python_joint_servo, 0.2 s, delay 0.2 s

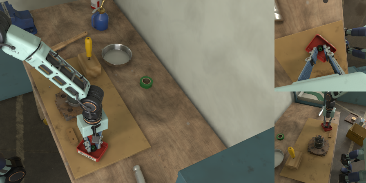R joints 2 29 -25 110 17 45 53, 449 -177 44, -1 0 -100, -100 -1 1, 26. Torso joints 355. Camera 225 -786 1125, 35 55 -76, 89 -46 8
arm.servo_j([0.040, 0.505, -0.441, 1.921, 0.289, 0.788, 0.923])
arm.gripper.move(0.026)
torso.move(0.355)

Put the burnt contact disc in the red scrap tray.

arm.servo_j([0.031, 0.479, -0.452, 1.912, 0.273, 0.820, 0.936])
